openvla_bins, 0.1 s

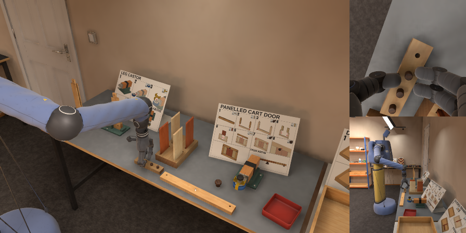R -156 235 1598, 3 81 58, 22 -57 79, 20, tips 0 -22 159, 15 21 160, -15 20 160. Base. Camera 1101, -2 -84 -54

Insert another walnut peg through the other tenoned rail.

128 130 129 128 128 128 34 128 128 128 128 128 128 128 128 128 128 128 128
